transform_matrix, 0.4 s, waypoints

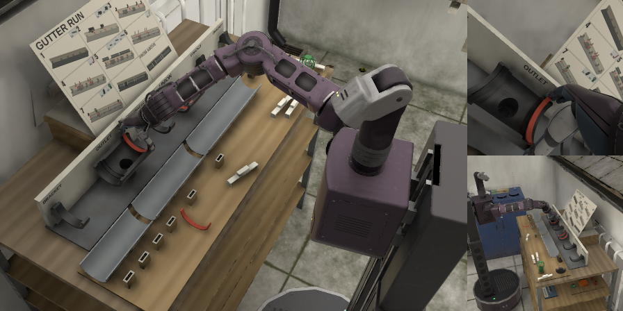R 643 -163 102, 2 1 -100, 96 -28 1, 81, tips 11 -12 102, 18 92 103, 3 97 101, -10 97 98, -24 94 81. Base. Camera 127 654 1116, 18 -63 -75, -96 -29 2
matrix: 0.277 0.961 0.016 0.643 0.961 -0.277 0.007 -0.163 0.011 0.014 -1.000 0.102; gripper: 0.081; thumb: 0.011 -0.012 0.102; index: 0.018 0.092 0.103; middle: 0.003 0.097 0.101; ring: -0.010 0.097 0.098; little: -0.024 0.094 0.081
base: 0.000 0.000 0.000

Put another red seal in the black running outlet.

matrix: 0.252 0.968 -0.017 0.642 0.968 -0.252 0.017 -0.157 0.012 -0.020 -1.000 0.116; thumb: 0.011 -0.016 0.100; index: 0.018 0.095 0.100; middle: 0.003 0.096 0.101; ring: -0.010 0.096 0.098; little: -0.023 0.097 0.079
